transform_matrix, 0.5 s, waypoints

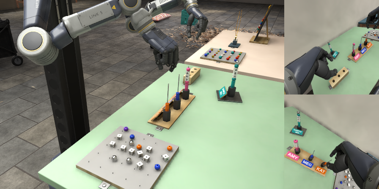R 501 -92 188, 0 14 -99, 100 2 0, 12, tips 15 27 125, 15 65 125, 6 43 75, -10 41 66, -21 39 59. L 451 302 205, 1 -41 -91, -93 33 -15, 18, tips 15 -23 124, 15 -71 126, 6 -43 74, -10 -40 66, -21 -39 59. Base. Camera 824 -792 487, -45 76 -47, 86 51 0
right matrix: -0.025 1.000 -0.002 0.501 0.990 0.025 0.141 -0.092 0.141 0.001 -0.990 0.188; gripper: 0.012; thumb: 0.015 0.027 0.125; index: 0.015 0.065 0.125; middle: 0.006 0.043 0.075; ring: -0.010 0.041 0.066; little: -0.021 0.039 0.059
left matrix: -0.360 -0.933 0.006 0.451 -0.851 0.325 -0.412 0.302 0.383 -0.153 -0.911 0.205; gripper: 0.018; thumb: 0.015 -0.023 0.124; index: 0.015 -0.071 0.126; middle: 0.006 -0.043 0.074; ring: -0.010 -0.040 0.066; little: -0.021 -0.039 0.059
base: 0.000 0.000 0.000

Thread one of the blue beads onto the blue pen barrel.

right matrix: -0.017 1.000 -0.002 0.482 0.990 0.017 0.141 -0.252 0.141 0.001 -0.990 0.099; thumb: 0.015 0.028 0.125; ring: -0.010 0.041 0.065; little: -0.022 0.039 0.059
left matrix: -0.359 -0.933 0.006 0.451 -0.851 0.325 -0.412 0.302 0.382 -0.153 -0.911 0.205; index: 0.015 -0.070 0.125; little: -0.021 -0.039 0.060
